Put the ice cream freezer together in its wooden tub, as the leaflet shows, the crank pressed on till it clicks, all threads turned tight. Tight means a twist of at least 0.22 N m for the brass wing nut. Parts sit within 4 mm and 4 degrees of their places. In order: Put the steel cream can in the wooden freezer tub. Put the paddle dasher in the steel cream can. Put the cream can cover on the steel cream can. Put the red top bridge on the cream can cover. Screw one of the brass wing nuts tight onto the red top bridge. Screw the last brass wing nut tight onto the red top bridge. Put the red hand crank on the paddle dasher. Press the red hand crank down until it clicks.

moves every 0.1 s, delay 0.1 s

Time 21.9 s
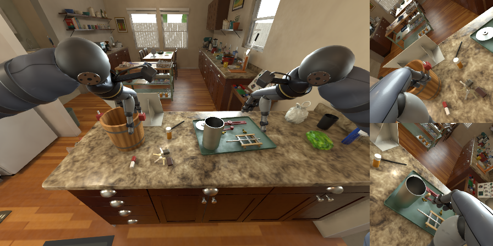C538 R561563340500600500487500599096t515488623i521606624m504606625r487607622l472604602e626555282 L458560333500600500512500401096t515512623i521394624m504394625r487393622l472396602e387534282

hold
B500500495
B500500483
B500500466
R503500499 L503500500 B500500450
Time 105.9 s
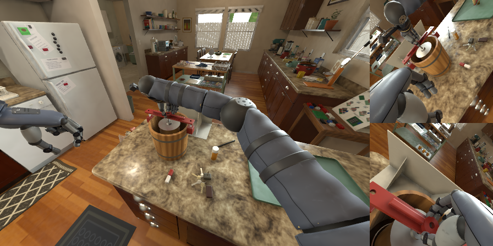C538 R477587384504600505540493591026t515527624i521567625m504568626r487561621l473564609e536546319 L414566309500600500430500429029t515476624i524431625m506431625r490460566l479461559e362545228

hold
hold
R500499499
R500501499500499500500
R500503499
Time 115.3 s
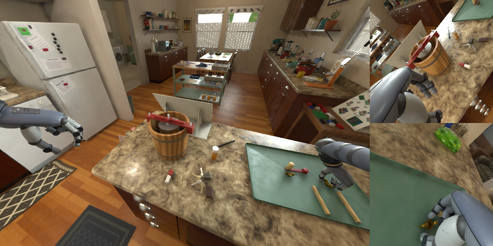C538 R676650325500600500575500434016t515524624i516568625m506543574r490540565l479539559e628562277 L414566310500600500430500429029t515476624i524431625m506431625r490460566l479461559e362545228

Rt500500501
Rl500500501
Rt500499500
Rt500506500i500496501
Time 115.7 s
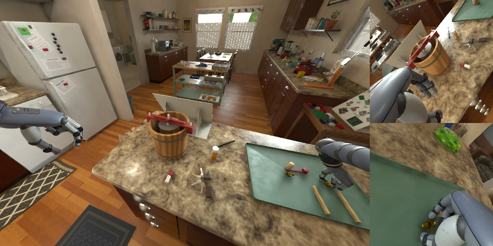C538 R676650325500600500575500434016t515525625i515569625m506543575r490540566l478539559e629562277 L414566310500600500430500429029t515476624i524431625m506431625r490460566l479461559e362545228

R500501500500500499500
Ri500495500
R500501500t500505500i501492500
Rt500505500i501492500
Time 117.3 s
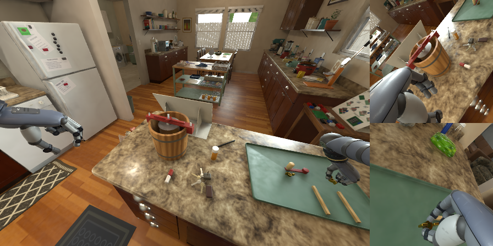C538 R675639325500600500575500434003t515534624i515560626m507544568r490540559l479539554e631559273 L414566310500600500430500429029t515476624i524431625m506431625r490460566l479461559e362545228

R479450512
R476449514m500500497e500487497
R474449515e498486503
R473450516m500501498r499501499l500501499
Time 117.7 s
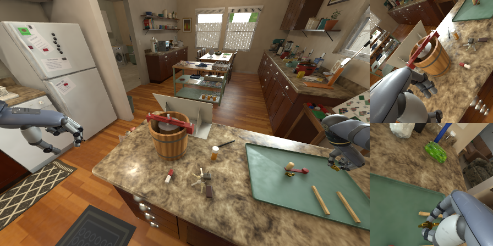C538 R666618330501600500575500434003t515534624i515560626m507544565r491541557l479540552e632554269 L414567310500600500430500429029t515476624i524431625m506431625r490460566l479461559e362545228

R472450516
R472450516
R472454516m500500499r500502499e491479516
R475459515e488468516
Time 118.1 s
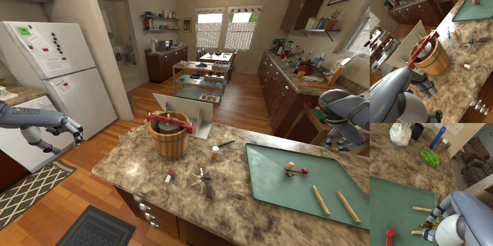C538 R655596337501600500575500434004t515534624i515560626m507545563r490542556l478541551e631549273 L414566310500600500430500429029t515476624i524431625m506431625r490460566l479461559e362545228

R477461514e485462515
R476458514e481459515
R473454515e476456516
R474456514e474459516
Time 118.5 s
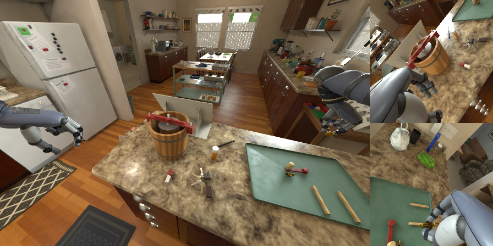C538 R644578343501600500575500434004t515534624i515560626m507545563r490543556l478541551e624533279 L414566310500600500430500429029t515476624i524431625m506431625r490460566l479461559e362545228

R477464513e475468513
R486478509e484482509
R495492504e493493504
hold
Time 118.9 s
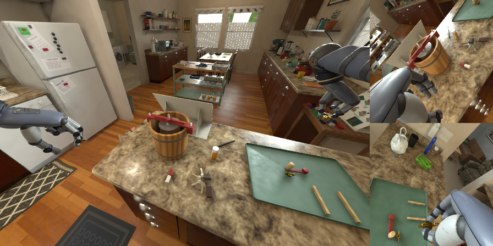C538 R636565348501600500575499434004t515534624i515560626m507545563r490543556l478541551e615520284 L414567310500600500430500429029t515476624i524431625m506431625r490460566l479461559e362545228

hold
hold
hold
R498500500
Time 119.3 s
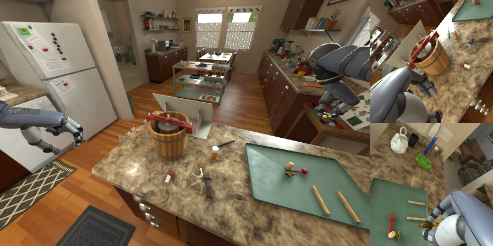C538 R636566348501600500575500434004t515534624i515560626m507545563r490543556l478541551e614519285 L414566310500600500430500429029t515476624i524431625m506431625r490460566l479461559e362545228

R498500500
hold
hold
hold
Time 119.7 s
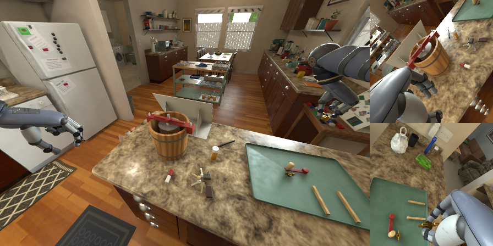C538 R636566348501600500575500434004t515534624i515560626m507545563r490543556l478541551e614519285 L414566310500600500430500429029t515476624i524431625m506431625r490460566l479461559e362545228

hold
hold
R498500502500498500500
R494499506500494500500
R488498511500489500500
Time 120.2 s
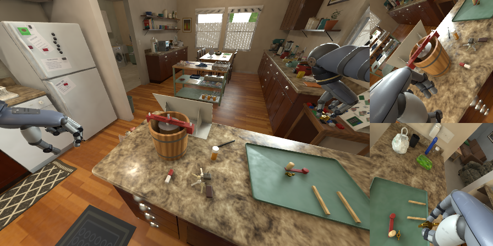C538 R635566349501600500577500436004t515534624i515560626m507545563r490543556l478541551e614519285 L414566310500600500430500429029t515476624i524431625m506431625r490460566l479461559e362545228

R481497516500483500500
R475496521500477500500
R471495524500472500500
R466495525500468500500
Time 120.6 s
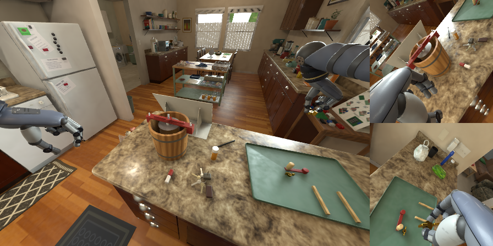C538 R626564356501600500592499460004t515534624i515560626m507545563r490543556l478541551e612518286 L414566310500600500430500429029t515476624i524431625m506431625r490460566l479461559e362545228

R462495526501464500500
R460495527501461501500
R458495526500459501500
R457495524500458500500
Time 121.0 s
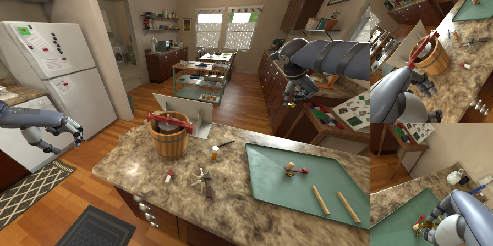C538 R609562368500600500599500514004t515534624i515560626m507545563r490543556l478541551e610516287 L414566310500600500430500429029t515476624i524431625m506431625r490460566l479461559e362545228

R458496522501457500500
R459497521501457501500
R461497519501458501500
R463498517501459501500
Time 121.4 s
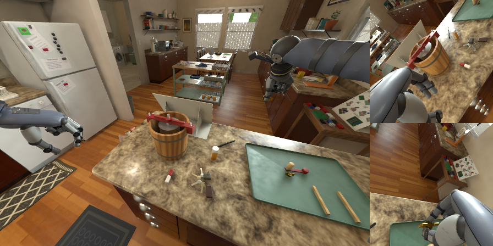C538 R591561378501600500571500571004t515534624i515560626m507545563r490543556l478541551e611517288 L414566310500600500430500429029t515476624i524431625m506431625r490460566l479461559e362545228

R465499516500461501500e504514505
R468500515500463501500e502516509
R470501514501465501500e500515510
R472501513501467501500e498514511
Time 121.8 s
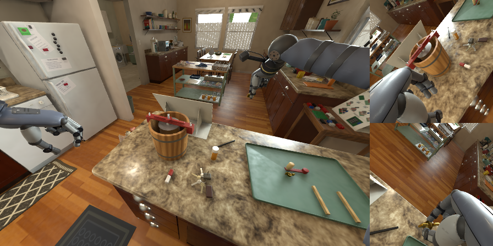C538 R576560384501600500520500598004t515534624i515560626m507545563r490543556l478541551e611522290 L414566310500600500430500429029t515476624i524431625m506431625r490460566l479461559e362545228

R473502513500469501500e494514514
R474502512500470501500e491513516
R474503512500471501500e488513517
R475503512501473501500e486513518
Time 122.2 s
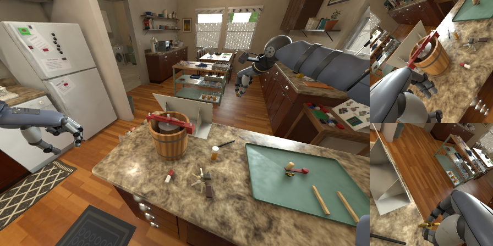C538 R564561390500600500474500597004t515534624i515560626m507545563r490543556l478541551e608528296 L414566310500600500430500429029t515476624i524431625m506431625r490460566l479461559e362545228

R476503512501474500500
R477503511500476500500
R477504511500477500500
R478504511500478501500
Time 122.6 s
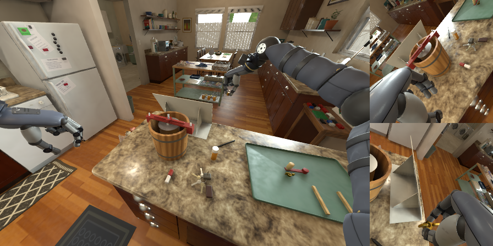C538 R553562395500600500440500580004t515534624i515560626m507545563r490543556l478541551e600532305 L414566310500600500430500429029t515476624i524431625m506431625r490460566l479461559e362545228

R481504510501481501500
R484504508501484500500
R487503506500487500500
R489502505500490500500
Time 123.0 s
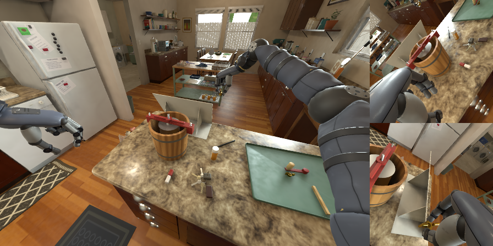C538 R545564399499600500421499561004t515534624i515560626m507545563r490543556l478541551e589536312 L414566310500600500430500429029t515476624i524431625m506431625r490460566l479461559e362545228

R491502504500492500500
R493501504500494500500
R495501503500495500500
R496501502500496500500
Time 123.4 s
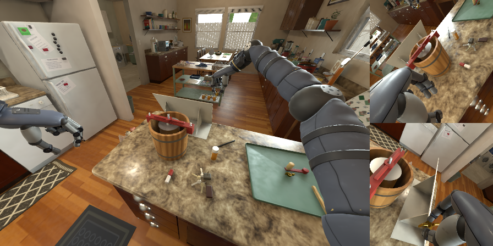C538 R542565401499600500414499551004t515534624i515560626m507545563r490543556l478541551e579537316 L414566310500600500430500429029t515476624i524431625m506431625r490460566l479461559e362545228

R497501501
R498501501500499500500
R499500500
hold
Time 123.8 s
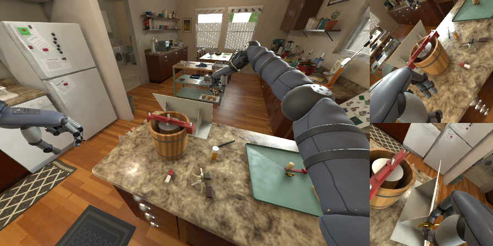C538 R540565401499600500412499548004t515534624i515560626m507545563r490543556l478541551e575537317 L414566310500600500430500429029t515476624i524431625m506431625r490460566l479461559e362545228

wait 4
R501500500
R502500500
hold
hold
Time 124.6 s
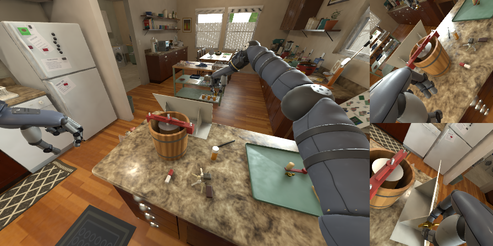C538 R541565401499600500413499548004t515534624i515560626m507545563r490543556l478541551e575537317 L414566310500600500430500429029t515476624i524431625m506431625r490460566l479461559e362545228

hold
R500510500500499500500
R500520500
R500528500
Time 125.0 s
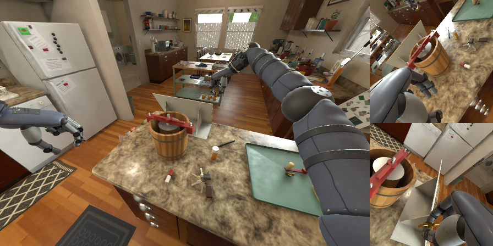C538 R541568401499600500412500548004t515534624i515560626m507545563r490543556l478541551e576538318 L414566310500600500430500429029t515476624i524431625m506431625r490460566l479461559e362545228

R500531500
R501529500501500500500
R500524500
R500514499
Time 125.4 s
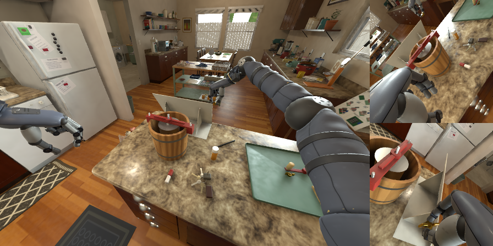C538 R541581401499600500412499548004t515534624i515560626m507545563r490543556l478541551e581544317 L414566310500600500430500429029t515476624i524431625m506431625r490460566l479461559e362545228

hold
hold
R500499500 B500500501
B500500508
B500500521
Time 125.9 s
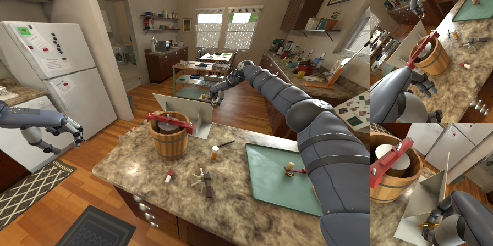C538 R541583401499600501412499548004t515534624i515560626m507545563r490543556l478541551e583547317 L414566310500600500430500429029t515476624i524431625m506431625r490460566l479461559e362545228

R498499500 L499500499 B500500537
B500500550
R496499499500499499500 B500500560
R497499499 L498500499 B500500567
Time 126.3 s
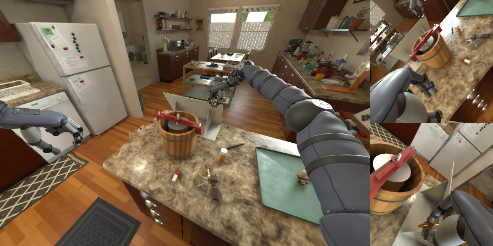C538 R540583401499600500412499548004t515534624i515560626m507545563r490543556l478541551e582546317 L414566309500600500430500429029t515476624i524431625m506431625r490460566l479461559e361545227

L499500499 B500500571
R500500500 B500500572
B500500569
B500500562
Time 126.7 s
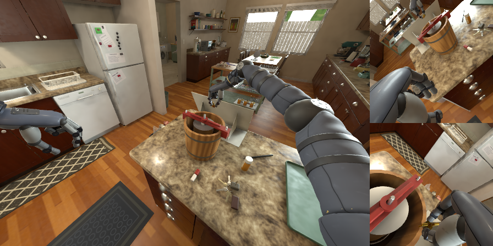C538 R540583401500600500412500547004t515534624i515560626m507545563r490543556l478541551e581546317 L414567309500600500430500429029t515476624i524431625m506431625r490460566l479461559e362545227

B500500553
R502500499 B500500541
L502499500 B500500526
R504500500 B500500511
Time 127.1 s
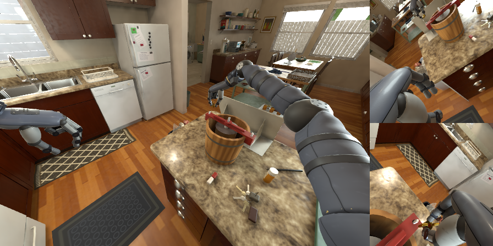C538 R540583401500600500412500547004t515534624i515560626m507545563r490543556l478541551e581546318 L414567309500600500430500429029t515476624i524431625m506431625r490460566l479461559e362545226

R504500500 L503499501
hold
hold
R499499500500501500500
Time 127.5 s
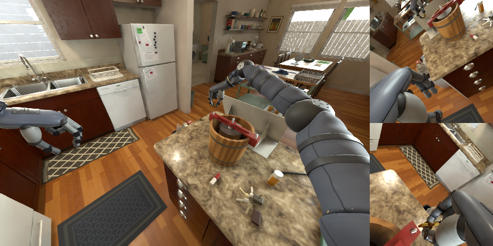C538 R541583401500600500412500547004t515534624i515560626m507545563r490543556l478541551e582546317 L414566309500600500430500429029t515476624i524431625m506431625r490460566l479461559e362545228

hold
hold
hold
hold
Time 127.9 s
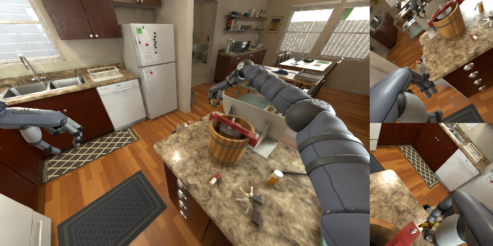C538 R541583401500600500412500548004t515534624i515560626m507545563r490543556l478541551e582546317 L414566309500600500430500429029t515476624i524431625m506431625r490460566l479461559e362545228

R500507500
R499513500
R500511500499500501500
hold
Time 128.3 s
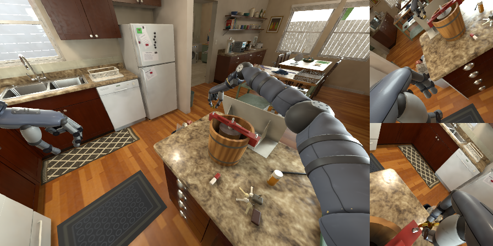C538 R540586401500600500412500548004t515534624i515560626m507545563r490543556l478541551e583548317 L414566309500600500430500429029t515476624i524431625m506431625r490460566l479461559e362545228

R500500500500500500500
hold
hold
R500500498
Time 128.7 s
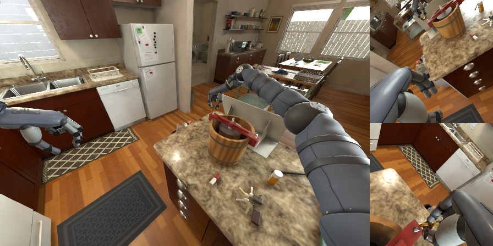C538 R541587401499600500412500548004t515534624i515560626m507545563r490543556l478541551e582548317 L414566309500600500430500429029t515476624i524431625m506431625r490460566l479461559e362545228

R501501496
R502502494
R501502494501500500500
R501503496
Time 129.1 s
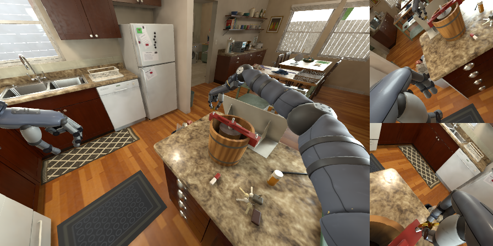C538 R541587400499600500412500548004t515534624i515560626m507545563r490543556l478541551e585549316 L414566309500600500430500429029t515476624i524431625m506431625r490460566l479461559e362545228

R500505497
R500505499
R500505500
R500505500
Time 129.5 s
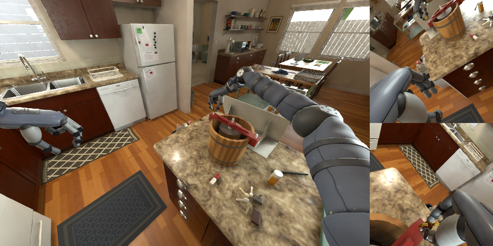C538 R541589399500600501412499548004t515534624i515560626m507545563r490543556l478541551e588550315 L414566309500600500430500429029t515476624i524431625m506431625r490460566l479461559e362545228

R500505500
R500505500
R500505500
R500505500
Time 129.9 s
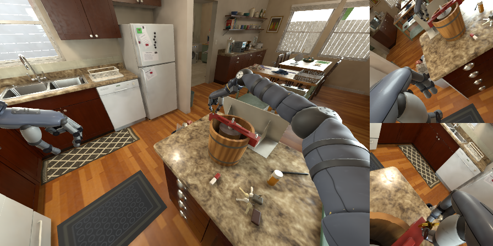C538 R541591399499600501412499548004t515534624i515560626m507545563r490543556l478541551e588551315 L414566309500600500430500429029t515476624i524431625m506431625r490460566l479461559e362545228

R500504500500506500500
R500502500500519500500
R500502500500531500500e522487488
R500502500500538500500
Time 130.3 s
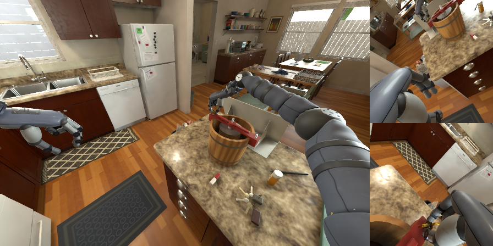C538 R541593399500600501419499558004t515533624i515560626m507545563r490543556l478541551e591551314 L414566309500600500430500429029t515476624i524431625m506431625r490460566l479461559e362545228

R500502500500540500500
R500502500500540501500
R501502500500536501500
R501501500500522500500
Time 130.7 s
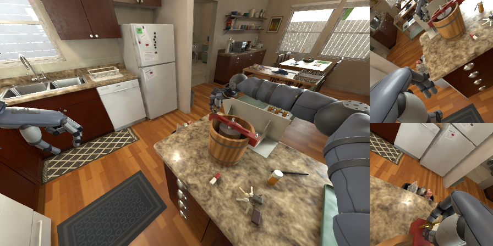C538 R541592399500600501464499593004t514534624i515560626m507545563r490543556l478541551e596543310 L414566310500600500430500429029t515476624i524431625m506431625r490460566l479461559e362545228

hold
hold
R501501500500501500500t503513496
Rt501506498i501493498
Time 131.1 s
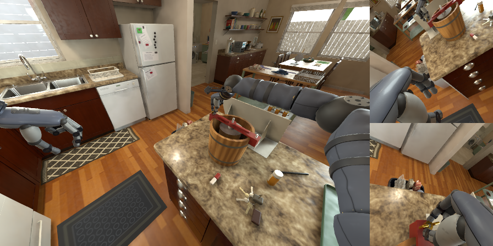C538 R541592399500600502482498598004t514534624i515560626m507545563r490543556l478541551e595541310 L414566309500600500430500429029t515476624i524431625m506431625r490460566l479461559e362545228

R502500500499501500500t499500500i500501500
R507499499498500499500t500498500i500502500
R514497496497498499500t500497500i500502500
R517497489496498500500t500496500i499502499
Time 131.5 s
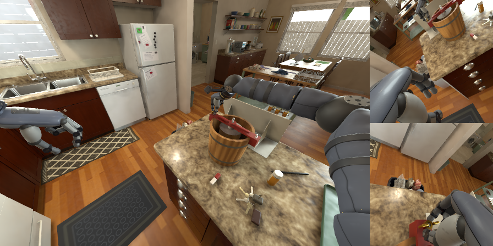C538 R542592399500600501483499599006t514533624i515563626m507545563r490543556l478541551e596541310 L414566309500600500430500429029t515476624i524431625m506431625r490460566l479461559e362545228

R514497481495499499500t500492500i499506499m500499503r500498502l500499502
R504498476494499499500t500484500i500511498m500500504r500499504l500499503e509493493
R493499476493498499500t500482500i501509498m500500506r500497504l501497504
R482498485494498499500t501490500m500500506r500499506l501499505
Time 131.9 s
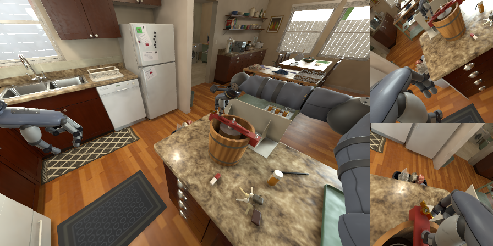C538 R546592392501600494481506598019t514526624i514575626m507544565r490542558l478540553e600540307 L414566309500600500430500429029t515476624i524431625m506431625r490460566l479461559e362545227

R474499496496498499500t501498500i502499499m500500506r500499503
R474499510498497500500t500502501i502499500m499499505r500500502l500500503
R479500519i502501500r500500502
R494502524499497500500t500502500i502504501l500500502 L496501501
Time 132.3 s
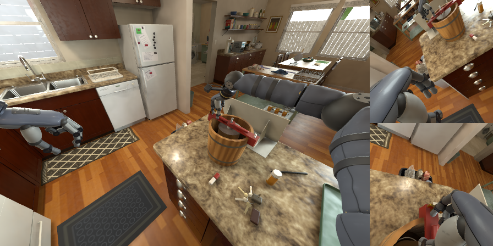C538 R539591390502599488480512597027t515517624i515573624m507544572r490540563l479539557e594539310 L414566310500600500430500429029t515476624i524431625m506431625r490460566l479461559e361545228

R512502522i501505502m500500501r500500502
R526501510500498500500r500500502
R530500497i499503501e517499491 L505499500
R522500484501499500500
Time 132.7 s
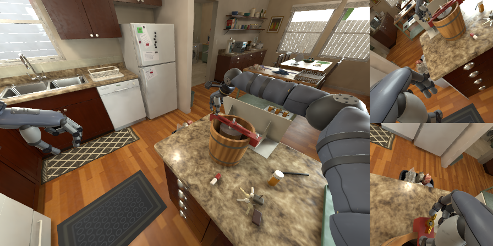C538 R543591397503599487476513596026t515519624i517577625m506543574r490540565l479539559e592541312 L414567309500600500430500429029t515476624i524431625m506431625r490460566l479461559e362545227

R510500477500499500500i499499500
R495500477500498500500i499496500
R483500481i499493500
R477500493i500492500
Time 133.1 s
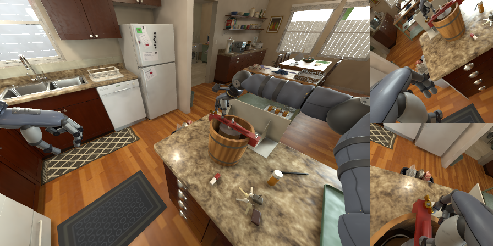C538 R547592389503599488474512596029t515519624i515582626m506543574r490540566l479539559e600540307 L414567309500600500430500429029t515476624i524431625m506431625r490460566l479461559e362545228

R475500505499498500500i501492500
R480501516499497500500 L498500500
R490502524i501499500
R504502524500498500500i500503500 L498501502
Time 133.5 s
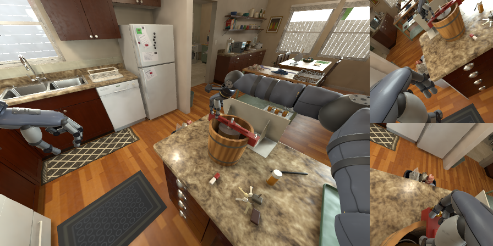C538 R539591391503599488472512595023t515519624i515570625m506543574r490540566l479539559e594540311 L414566310500600500430500429029t515476624i524431625m506431625r490460566l479461559e361545228

R518502518500498500500i500505500e496502502
R526501505i500506500
R527500492501499500500i499506500 L503498499
R518500481
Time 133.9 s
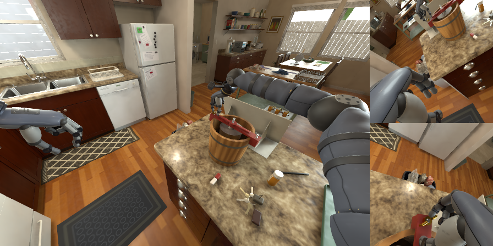C538 R544592397504599488470513594025t515519624i516574625m506543574r490540566l479539559e593541311 L414567309500600500430500429029t515476624i524431625m506431625r490460566l479461559e362545227

R506500475500499500500
R491500478499498500500
R480499486i500495500
R474499499500498500500i500494500
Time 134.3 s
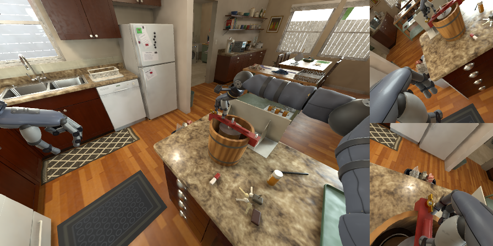C538 R547592389504599488468512594028t515519624i514580625m506543574r490540566l479539559e600541307 L414566309500600500430500429029t515476624i524431625m506431625r490460566l479461559e361545228

R475500510i501495500e480498512
R485502520499498500500i501498500e477499513
R497502526499498500500i501501501
R512502522500498500500i501503501
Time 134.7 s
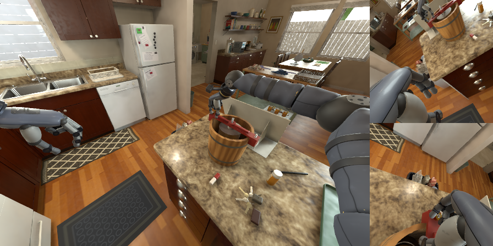C538 R539591392504599488466513593023t515519624i515571625m506543574r490540566l479539559e594540311 L414566310500600501430500429029t515476624i524431625m506431625r490460566l478461559e362545228

R524502513i500505501
R527500498501499500500
R524500486500499500500i499504500
R512499478500499500500
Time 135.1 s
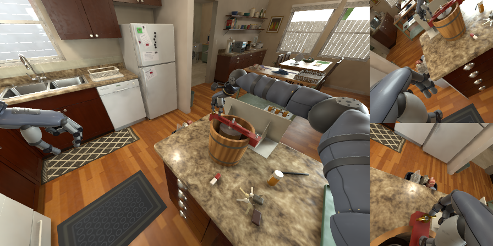C538 R546592396504599488464513592026t515519624i516576626m506543574r490540566l479539559e594543311 L414567309500600500430500429029t515476624i524431625m506431625r490460566l479461559e362545227

R499499475500499500500
R486500481500498500500i499495499
R477500490i500494499e494495503
R475500503500498500500i501494500e483494510
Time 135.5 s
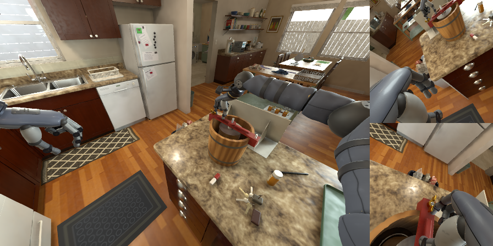C538 R546592388505599489462512592028t515519624i514579625m506543574r490540566l479539559e601542307 L414566309500600500430500429029t515476624i524431625m506431625r490460566l479461559e361545228

R478500515e477499514
R494502523499498500500
R508503525499498500500 L499501502
R512502516i500505500
